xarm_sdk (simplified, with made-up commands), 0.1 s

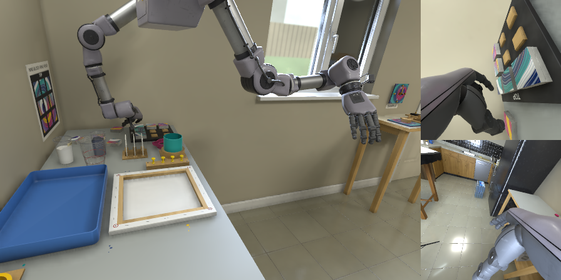R 557 -412 251, 28 -10 -95, -47 -88 -5, 96, tips 15 -12 123, 26 105 124, 5 106 125, -16 106 122, -40 102 103. L -119 408 78, -34 70 -63, -85 -51 -11, 44, tips 15 -6 124, 24 -87 126, 5 -44 74, -11 -40 66, -27 -38 59. Base. Camera -204 -852 474, 39 84 -37, 92 -39 6
right.set_servo_cartesian([557.0, -412.1, 251.2, -177.2, -17.2, -29.1])
right.set_gripper_position(850)
right.move_thumb(15.0, -12.0, 123.1)
right.move_index(25.9, 105.4, 124.4)
right.move_middle(5.0, 106.3, 125.3)
right.move_ring(-16.1, 106.2, 121.7)
right.move_little(-39.7, 102.0, 103.2)
left.set_servo_cartesian([-118.5, 407.6, 77.9, -170.2, 50.4, -51.5])
left.set_gripper_position(393)
left.move_thumb(15.2, -5.9, 124.1)
left.move_index(24.1, -86.7, 125.8)
left.move_middle(5.0, -43.9, 73.6)
left.move_ring(-11.3, -39.9, 65.7)
left.move_little(-27.1, -37.8, 58.9)
base.move(0.0, 0.0, 0.0)

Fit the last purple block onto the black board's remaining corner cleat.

right.set_servo_cartesian([557.3, -412.1, 251.4, -177.2, -17.2, -29.1])
left.set_servo_cartesian([-140.5, 405.5, 81.9, -170.2, 50.4, -41.5])
left.set_gripper_position(399)
left.move_thumb(15.3, -6.0, 124.1)
left.move_index(23.6, -86.9, 125.8)
left.move_middle(5.0, -43.9, 73.8)
left.move_ring(-11.3, -39.8, 66.0)
left.move_little(-27.3, -37.7, 59.3)
